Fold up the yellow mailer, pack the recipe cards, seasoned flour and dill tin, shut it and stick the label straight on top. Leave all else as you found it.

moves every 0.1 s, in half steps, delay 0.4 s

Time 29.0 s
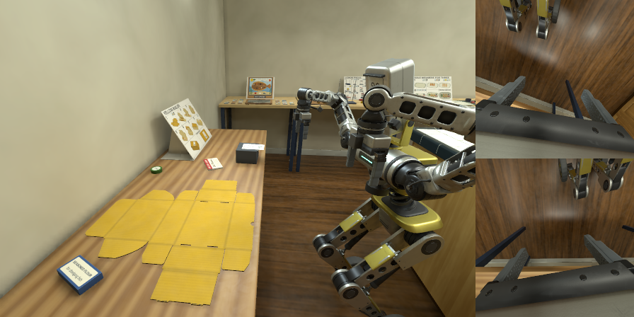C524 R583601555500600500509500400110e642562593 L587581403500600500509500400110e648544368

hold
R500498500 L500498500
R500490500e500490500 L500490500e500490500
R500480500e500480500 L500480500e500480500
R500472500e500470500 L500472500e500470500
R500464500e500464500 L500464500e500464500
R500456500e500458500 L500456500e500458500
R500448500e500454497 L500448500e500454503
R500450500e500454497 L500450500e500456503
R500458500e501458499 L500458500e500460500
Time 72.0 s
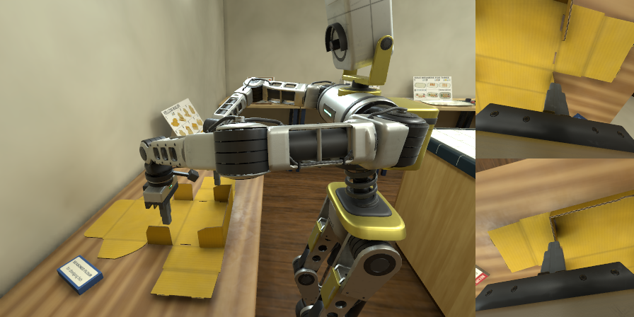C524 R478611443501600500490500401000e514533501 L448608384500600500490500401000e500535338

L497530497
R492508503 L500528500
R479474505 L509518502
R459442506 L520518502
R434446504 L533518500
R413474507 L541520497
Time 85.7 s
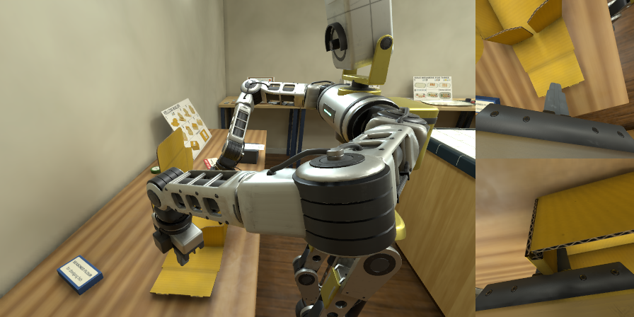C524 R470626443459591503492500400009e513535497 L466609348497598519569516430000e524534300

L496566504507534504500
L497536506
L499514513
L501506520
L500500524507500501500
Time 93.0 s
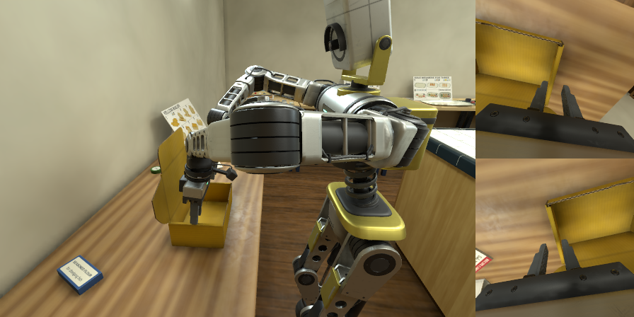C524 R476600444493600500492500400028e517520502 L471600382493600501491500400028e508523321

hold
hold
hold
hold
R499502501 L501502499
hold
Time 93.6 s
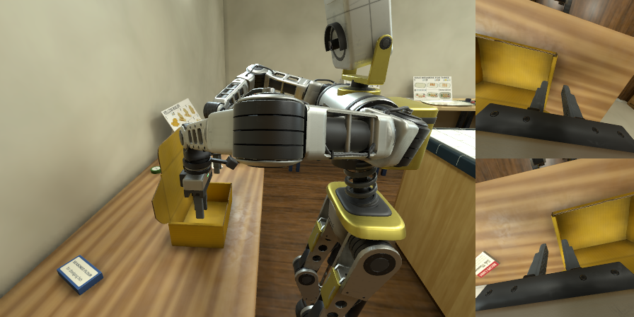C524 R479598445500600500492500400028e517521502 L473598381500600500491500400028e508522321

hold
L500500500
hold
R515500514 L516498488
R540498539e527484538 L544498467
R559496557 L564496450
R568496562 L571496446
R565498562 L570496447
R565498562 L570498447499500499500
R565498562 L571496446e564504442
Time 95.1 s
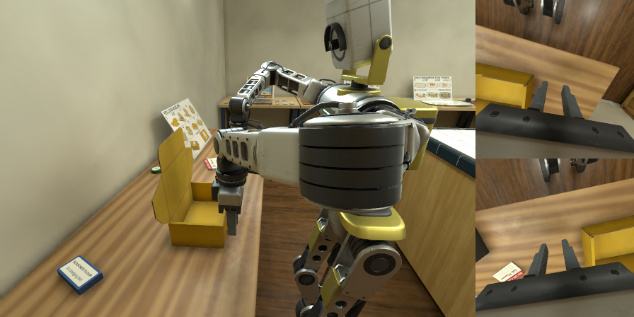C524 R502597467499600499492499400028e540519527 L499596362499600500491500400028e530524296

hold
R499500499
hold
hold
hold
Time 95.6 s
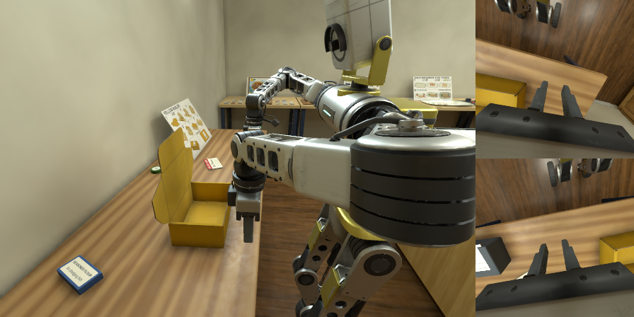C524 R514596478500600499492499400028e554525536 L504596358500600500491500400028e534526294

hold
R499498501
hold
hold
hold
B502500496
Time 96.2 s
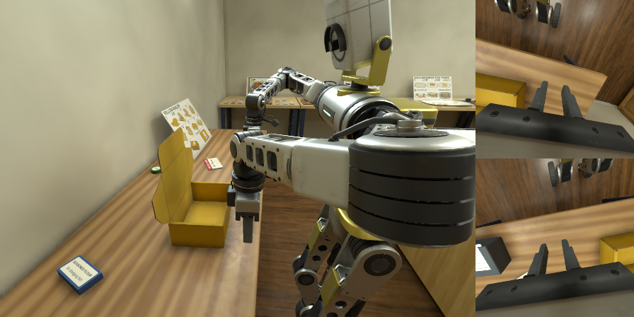C524 R514596478500600500492500400028e554524536 L504596358500600500491500400028e534526294

B507500484
B514500467
R499502501 L497500503 B521499451
B526498440
R500502503 B529498435
R501500501500502500500 B529499435
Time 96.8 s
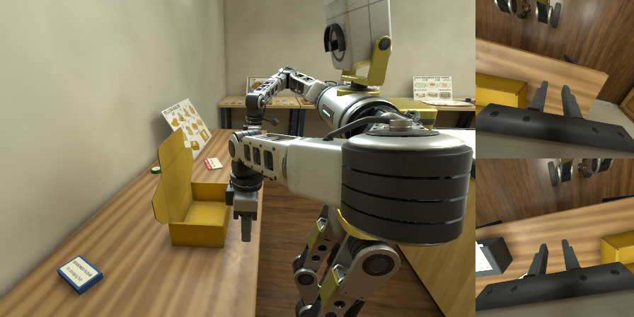C524 R514596481500600500488500401028e558524538 L500596361500600500488500401028e525526297

B526499440
B521499450
B515499464
B508500481
R500500497
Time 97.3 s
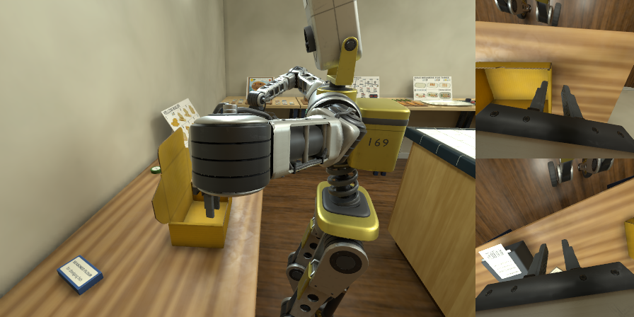C524 R517596497500600500468500405028e571525544 L479596383500600500468500405028e493525314

L501500496
R499500499500498500500
R499500501
hold
hold
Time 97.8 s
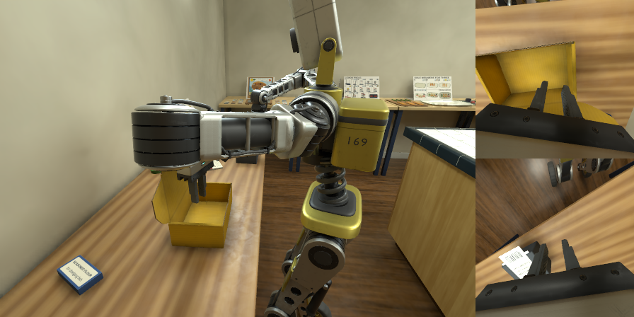C524 R521596506500600500457500410028e579525546 L469596397500600500457500409028e475525326

R494502503500502500540 L500492500500496500540
R462510514500516500540 L500456500500480500540
R429520527500528500540 L500418500500460500540
R415524533500534500536 L500400500500452500522
R412520534500536500500 L500396500500450500500e513464498
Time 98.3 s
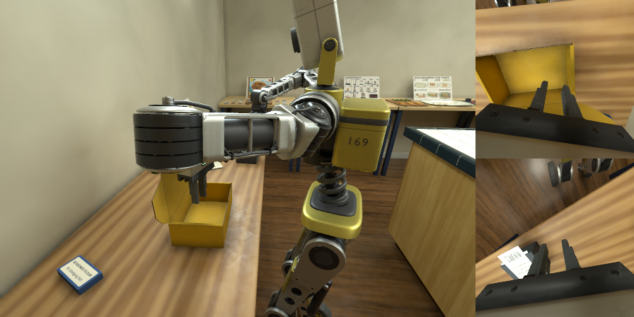C524 R521596506500600500458500409028e578525546 L470596396500600500458500409028e476526326

R411514535500536500500 L499396499500450500500e513460501
R410510537501536501500 L493398496499450499500e510462504
R410508537501536501500 L481402491499450499500e510468504
R409510534500536500500 L465408485500450500500e510472504
R412518534500536500500 L445424474500450500500
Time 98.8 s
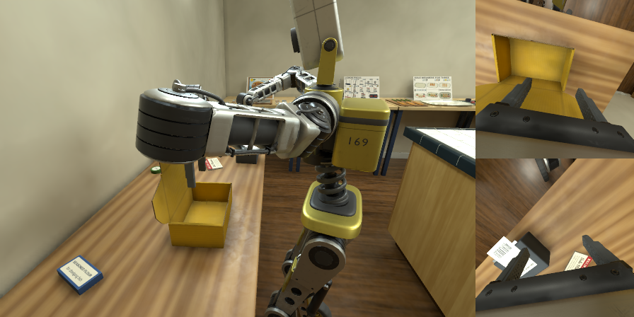C524 R503600513500600500437500422104e565524544 L470576396499600500490500400086e479520324

R412528534501536501500 L426446462501450499500
R416540532501536501500 L413472456500450500500
R428544529501534501500 L409488454499450499500
R457530517500522503500 L407498453497450500500
L407500453499450501500e493496510
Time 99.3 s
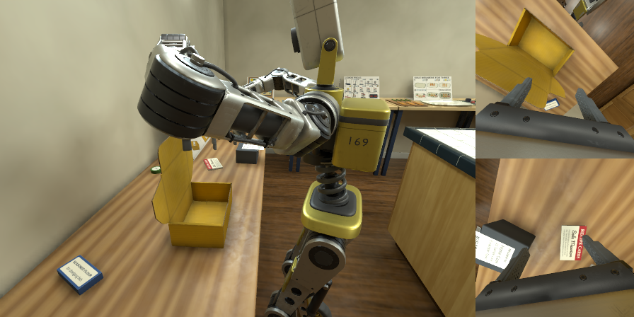C524 R477605523501600500413500450104e542528536 L460549391500600500541500409086e482512324

R499500501e497494497 L407502453499450501500e491492516
L405502453499450501500e484492523
L403504452499450501500e480490531
L405506453499450501500
L406512455499450501500
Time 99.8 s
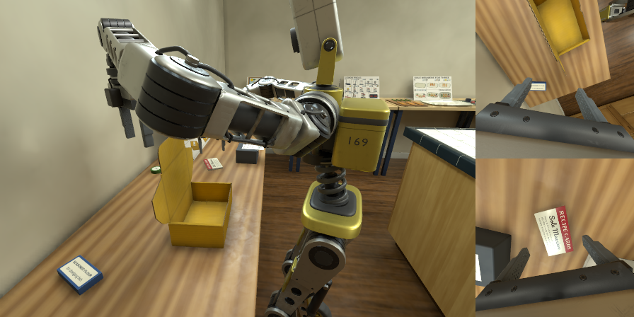C524 R465612528500600499405500469104e533534530 L435546379501600500578500438086e480512327

L410522456499450501500
L418544460497450503500
L429566465497450503500
L451586477499452501500
L471598487499452501500
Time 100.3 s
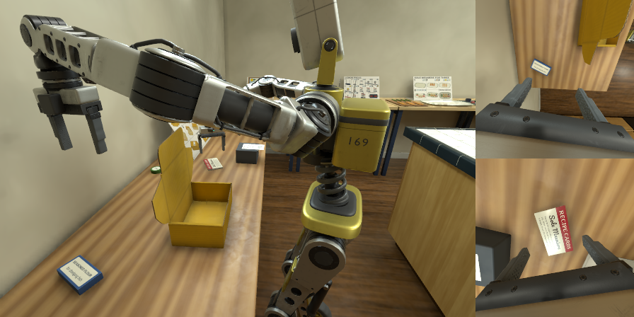C524 R465612528499600500405499469104e533533530 L410547366501600501598499481086e472510338

L486604495499450501500
L494606497499450501500
L499606499499450501500
L500604500499450501500
L500602500501450501500e492532500
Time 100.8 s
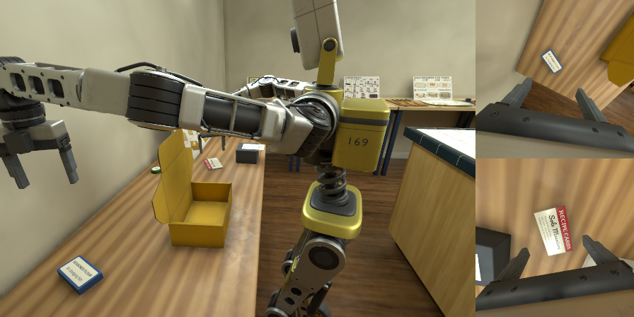C524 R465612528499600500405499468104e533533530 L397568360501600500596499527086e466520343

L500604500501450501500
L499604501500450500500
L500596500500454500500
L500558500499472501500
L500518500
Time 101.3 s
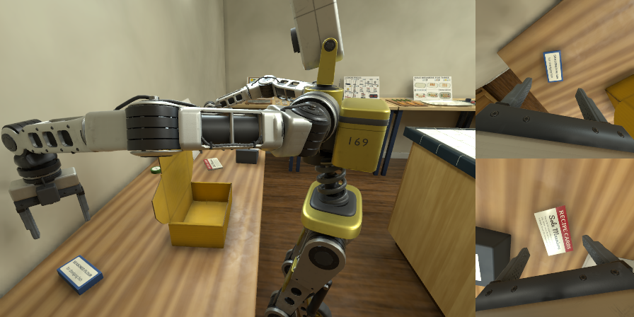C524 R465612528499600500405499468104e533533530 L396596360500600500573500568086e465530342

L500500500
hold
hold
hold
L500498500
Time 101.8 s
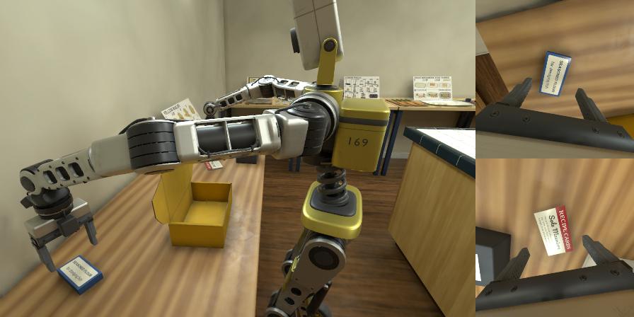C524 R465612528499600500405499468104e533533530 L396613360500600500553500585086e464536344

L500496500
hold
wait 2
R500530500 L500528500
R499560499 L499556499500502500500
R497574497 L497568497500504500500
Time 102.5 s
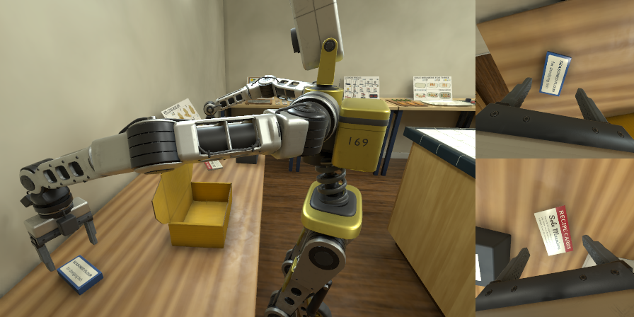C524 R465612528499600500405499468104e533533530 L396612360500600500553500585086e464536344

R497566497 L496562499501506501500
R500548500 L499546499
R500528500 L500528500
R500512500 L500512500500500500500
hold
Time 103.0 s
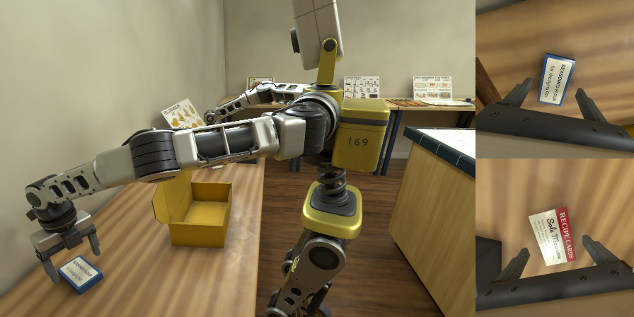C524 R464624528500600500405500469104e531539529 L396623359500600500554500584086e463541347

hold
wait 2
R500500500500500500460 L500500500500500500460
R500500500500500500460 L500500500500500500460
R500500500500500500460 L500500500500500500460
R500500500501500499490 L500500500500500500490
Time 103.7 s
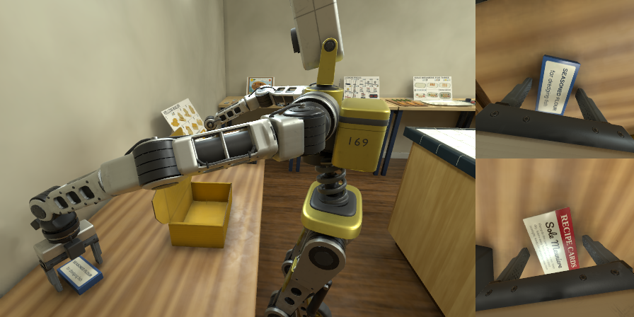C524 R464629528499600500405499468104e530544527 L396629359500600500555500583086e462546350

R500500500500500500490 L500500500500500500490
R500500500500500500490 L500500500500500500490
hold
hold
hold
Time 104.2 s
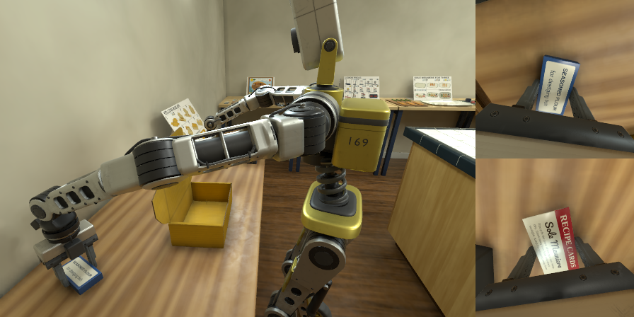C524 R464629528500600500405500468075e530544527 L396629359500600500556500583056e462546350

hold
R500458500 L500480500
R503418497500498500500 L500458500500504500500
R512410478500488500500 L501434501500524500500
R525432455500476500500 L504418501500544500500
R537458433500470500500 L506410503500554500500
R547478416499468499500e516466509 L507412504500556500500
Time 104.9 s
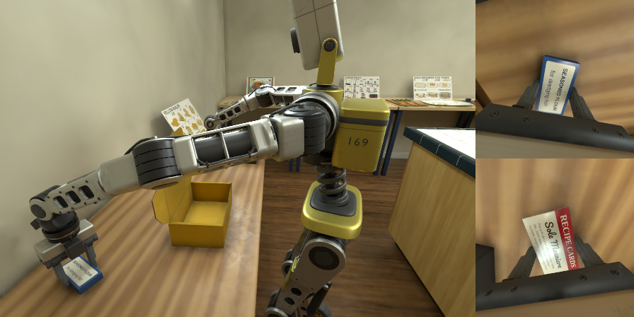C524 R464623528500600500405500468075e532538529 L396626359500600500556500583056e462543348

R550490407499468499500 L507412507500556497500
R545492406500468500500 L509412505500556497500
R544492405499470499500 L509412505500558500500
R541490402499470499500 L509412505500556500500e511462491
R531488401500470500500 L509412505500556500500e507460498
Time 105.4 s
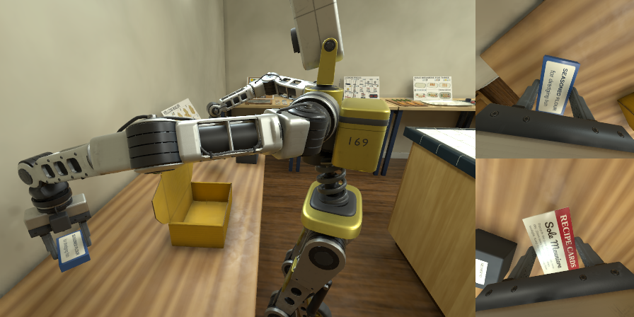C524 R472610514499600500414500449075e537529533 L397606360499600500583501556056e465533341

R521486400500470500500 L509412508500556500500
R512478398499468499500 L509414508500556500500
R505470399499468499500e455482451 L512414508499556499500
R494468400500470500500e452482443 L519416512499556499500
R484470402500470500500e449486431 L528420520500556500500
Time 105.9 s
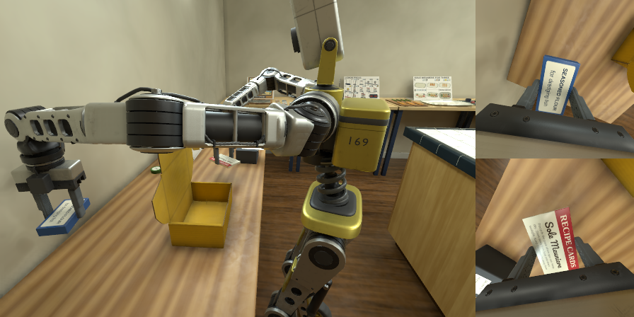C524 R483608488499600500432500427075e534525530 L399582361500600500600500506056e468523338

R477478400500470500500 L542432528501558499500
R472486401500470500500 L554444536501558499500
R469496401500468500500 L563462541500556500500
R466504401499468501500 L570478548500556500500
R466512404499470501500 L573490551500556497500
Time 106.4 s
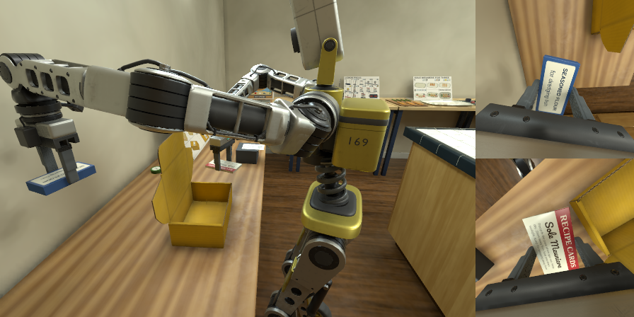C524 R483601460500600500456500410075e521521516 L404559365499600500589500455056e470515338

R469518409499472501500 L573496551500556497500
R481512444499482501500 L573500551501556499500e512498484
R492504482 L574502549501556499500e511496488
L576500553501556499500e505498494
L573500553500556500500e501496501
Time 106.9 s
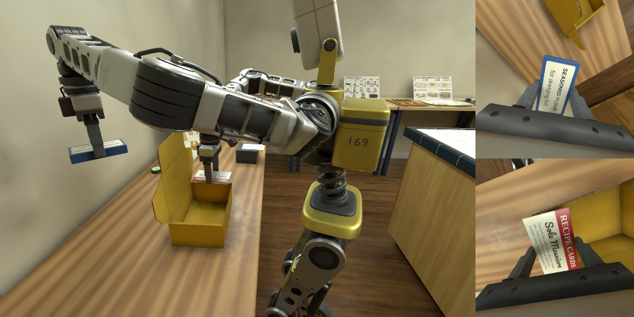C524 R474600433500600500484500401075e509525493 L421549376499600500553500415056e475513332

L573500551501556499500e500490506
L574496549501556499500
L574494552500556500500
L570494548499552499500
L544496529500532497500
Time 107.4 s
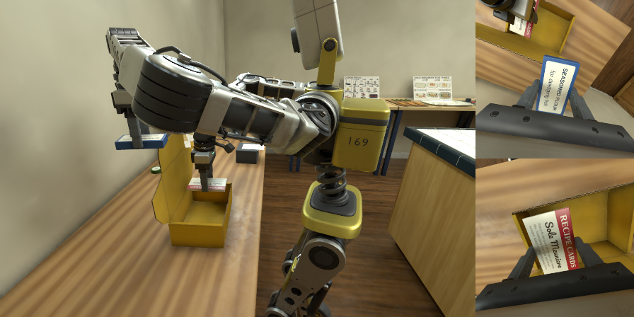C524 R471602426500600500492500400075e507528486 L441549389499600500502500400056e477512329

hold
hold
hold
hold
hold
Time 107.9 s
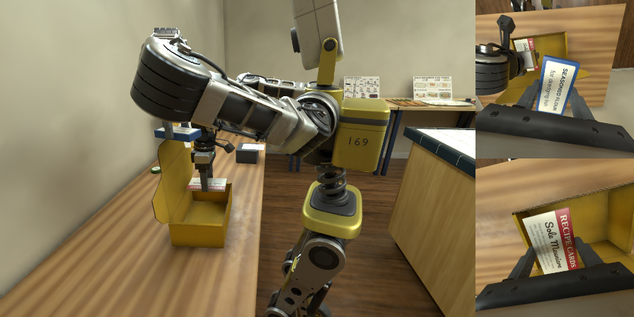C524 R471602426500600500492500400075e507528486 L459548401500600500457500410056e476509333

hold
R499532499
R499562499 L500500500
R500576497
R500574497
R500572497
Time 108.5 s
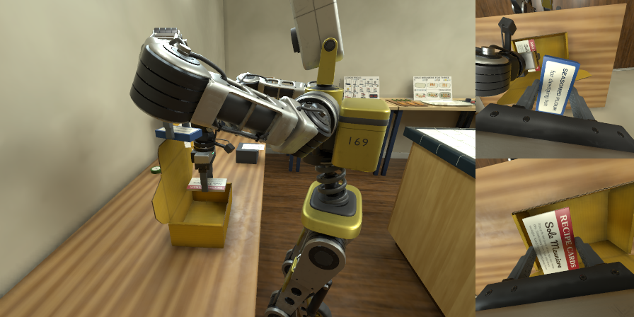C524 R471602426500600500492500400075e507528486 L459548401500600500458500409056e476509333

R500568497e496538480
R499550499e499524486
R499530499500500500510
R500512500
hold
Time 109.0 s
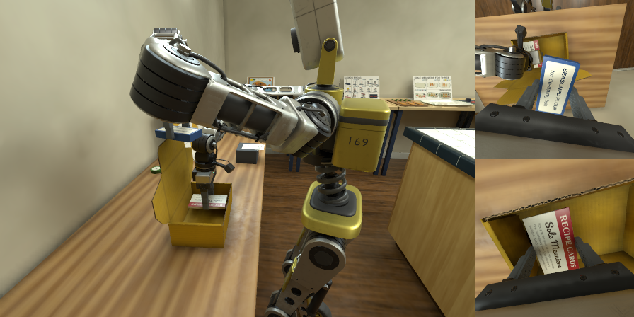C524 R471621426500600500492500400075e506539483 L459548401500600500458500409056e476509333

hold
hold
hold
hold
hold
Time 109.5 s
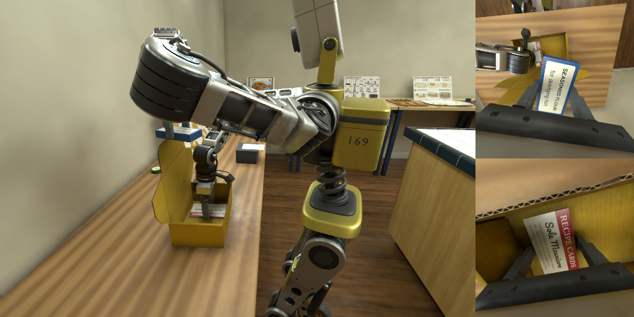C524 R471628425500600500492500400085e506543481 L459548401500600500458500409056e476509333

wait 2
R501454501
R501408501
R500390500
R503396503 L506504500
R512414519500504500500 L532528497500492500500
R527436541500508500500 L558556493500484500500
R540464563500510500500 L549580494500482500500
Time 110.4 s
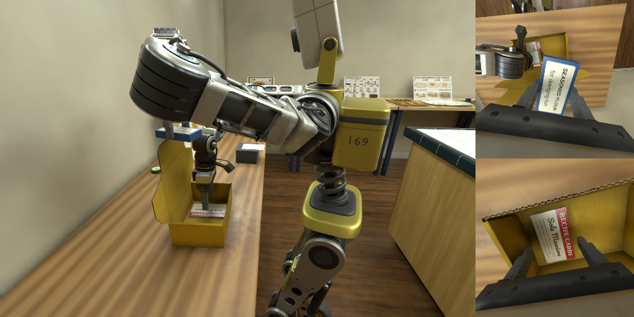C524 R471616426500600500492500400085e506537483 L459548401500600500458500409056e476509333

R549486580501510499500 L527602495500482497500e499532486
R551498587500510497500e540476583 L507610498501480496490e494532492
R552500588500512497500 L506606500501480499490e491532498
R553498587500512500500 L506604500500480500490
R555500585500510500500 L503604500500482500500
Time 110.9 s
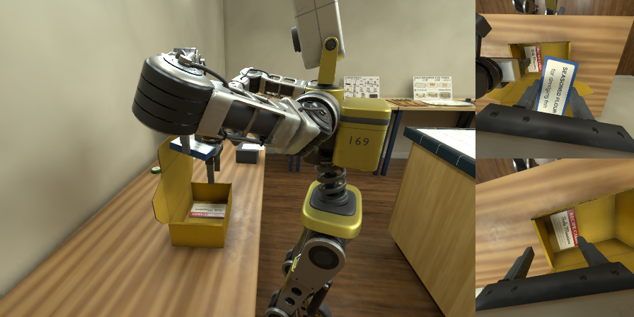C524 R478598436499600500486500401085e510523495 L468562400499600500468500405056e477513329

R553498587501510499500 L500604500500482500500
R553498587501510499500 L501596499500482500500
R553498587501510499500e577492567 L503558500
R553498587501510499500e583494563 L501518501
R552498585501510499500e589498557 L500500500
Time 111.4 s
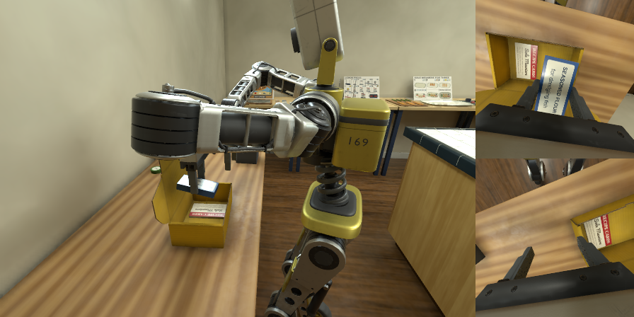C524 R494597462499600500475499403085e527518522 L469594400500600500487500401056e473524329

R552498585501512499500 Le501494499
R552498585500512500500
R553498587500510500500
R553498587501510499500
R550496578501510499500
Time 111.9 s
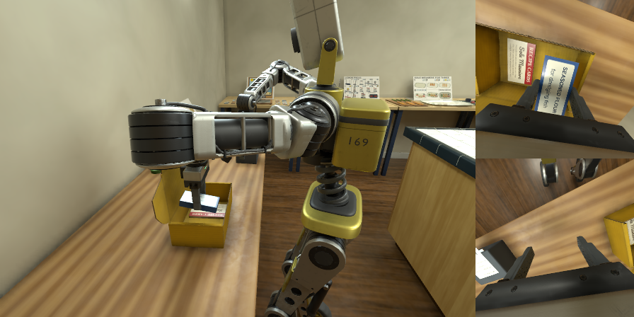C524 R508597485500600500466500406085e551518538 L469602400500600500492500400056e472526330

R532498548
R511500518
hold
hold
hold
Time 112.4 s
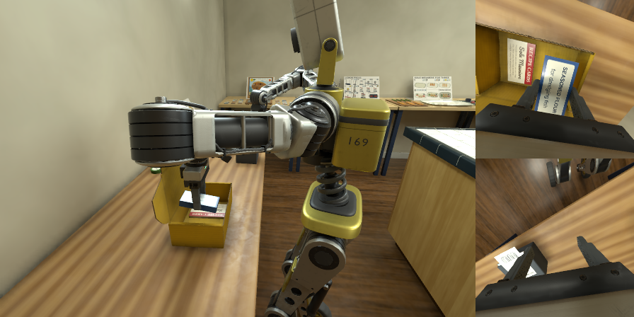C524 R521596505499600499458499409085e579525546 L469602400500600500492500400056e472526330

L501530501
L500562503
L500574503
L502572504
L503572503e488542513
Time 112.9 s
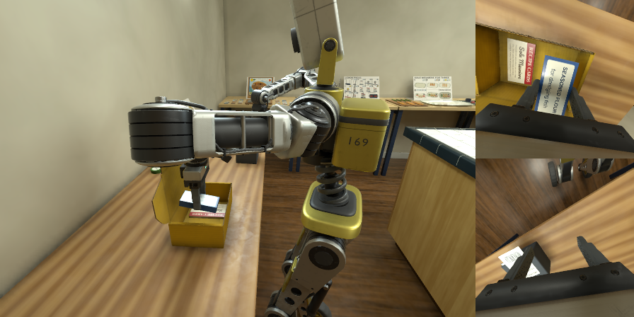C524 R521596505500600500458500409085e579525546 L469602400500600500492500400056e472526330

L501568501
L501550501
L500528500501500501511
L503516500
hold
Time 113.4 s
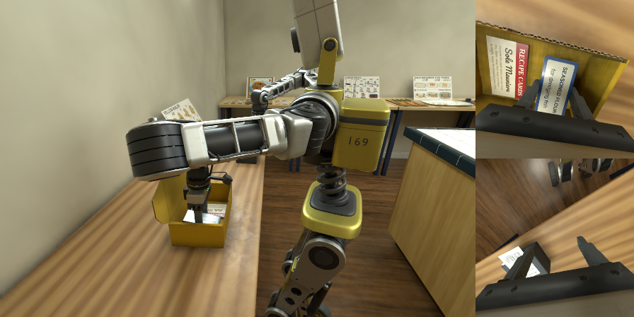C524 R521596505500600500458500409085e579525546 L470622400500600500492500400056e468534335

hold
hold
hold
hold
L497454500
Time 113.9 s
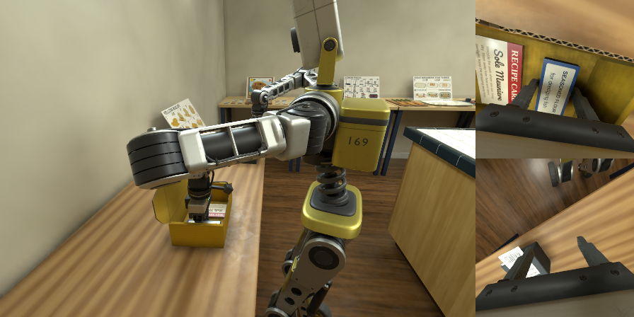C524 R521596505500600500458500409085e579525546 L470628401500600500491500400067e467539337

L499410501
L500392500
L501392499e519454477
L497392500499508499500
L492394500499516499500
L486396501499518499500
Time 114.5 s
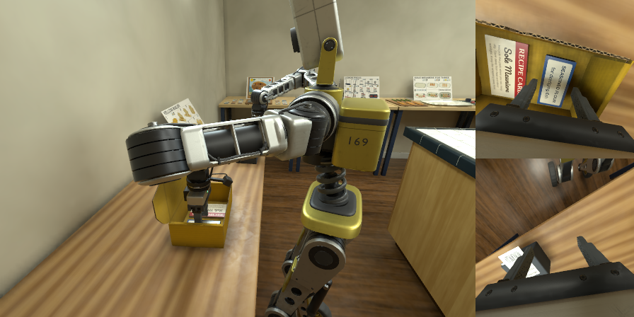C524 R521596505500600500458500409085e579525546 L469618401500600501492501400067e469535334

L480396501500518500500
L477396501500520500500
L476396502499520499500e506464505
L478396504499520499500e505458513
L479394502500520500500e505462513
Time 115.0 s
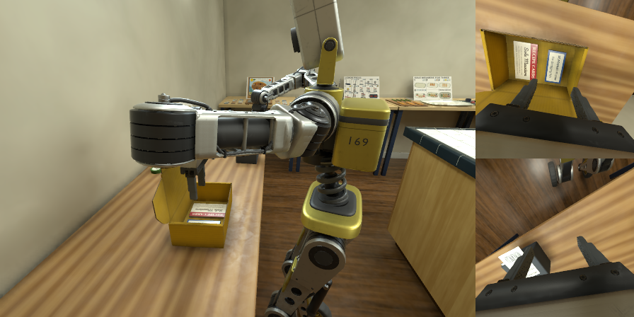C524 R521596505500600500458500409085e579525546 L467587401500600500481500402067e474523329

L477396501500518500500e503464514
L479404500500516500500
L487440502500512500500
hold
hold
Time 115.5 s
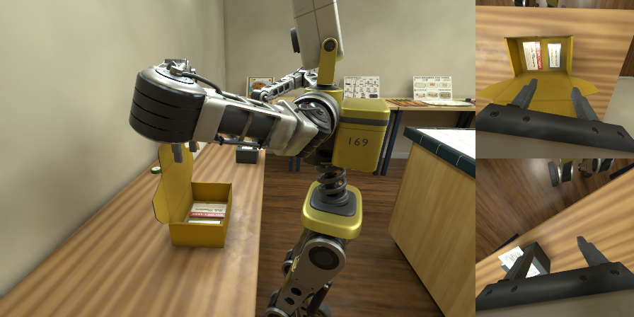C524 R521596505500600500458500409085e579525546 L461559401500600500463500407067e475513331

L499502499
hold
hold
hold
hold
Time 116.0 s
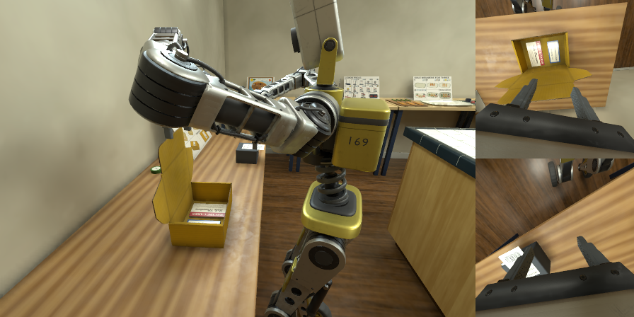C524 R521596505500600500458500409085e579525546 L459548401500600500457500410067e475511333

L500502500
hold
L500502500
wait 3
B499500497
B498500489
B496500477
R501500501 B494500464
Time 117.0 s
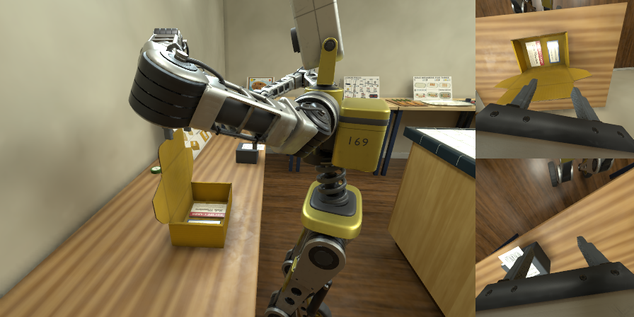C524 R521596505500600500458500409085e579525546 L459549401500600500457500410067e475511333

L500500503 B493500453
B491501444
R501500501 B490501436
B489501429
L501498501 B488500425
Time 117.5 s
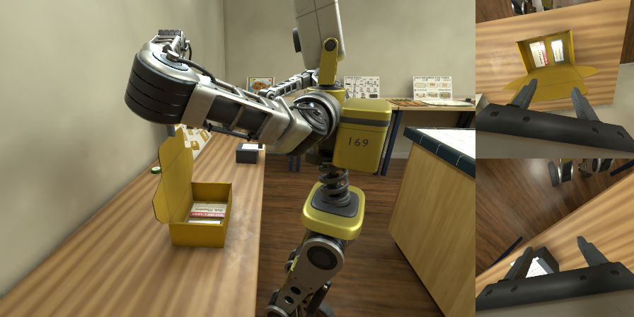C524 R533596509500600500449500414085e594525543 L460549411500600500448500414067e469511342

B488501424
B488501424
B488501426
B489500430
B490501436
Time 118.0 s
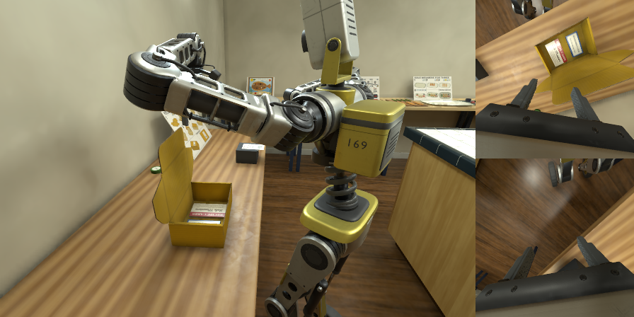C524 R560596512500600500430500429085e624525532 L466548435500600500430500429067e460511362

B491501444
B493500454
R499500499 L499500499 B495500466
B496500478
R497500500 L497502497 B498500489
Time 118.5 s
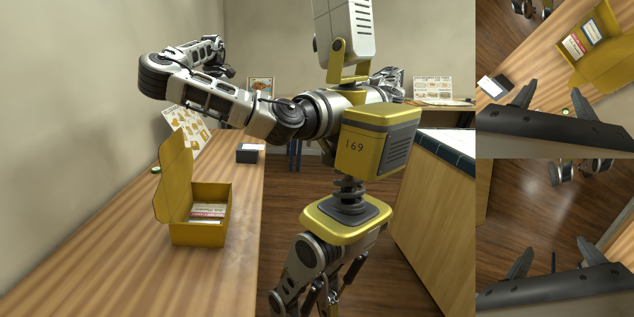C524 R592596506500600500413500451085e663525505 L481548459500600500413500452067e454511394

B504500491
B513500480
B523499462
L502500507 B531498447
R503502503 B536498438
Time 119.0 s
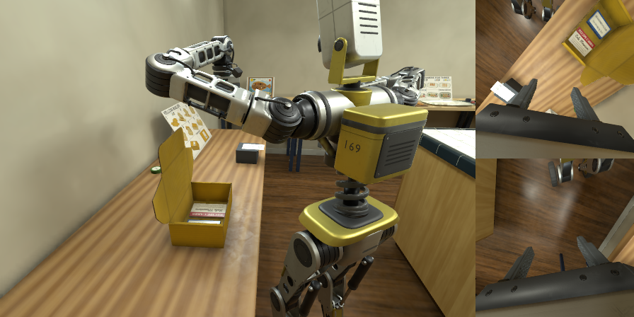C524 R601596503500600500409500458085e671525497 L485548464500600500409500458067e454511401

B539498434
B539498434
B536498440
B529498450
B520499464
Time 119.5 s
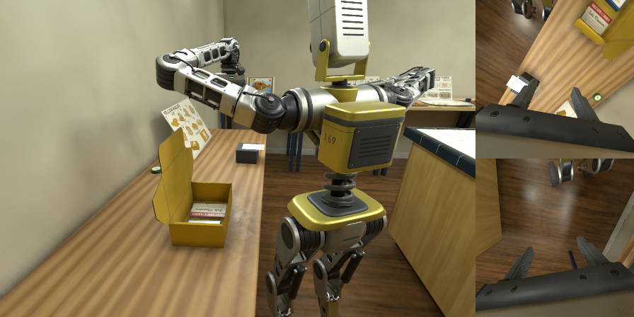C524 R612596512500600500403500474085e679525494 L492548494500600500403500475067e450511432

B510500481
R497498497 L498500496
R496498499 L496500496
hold
hold
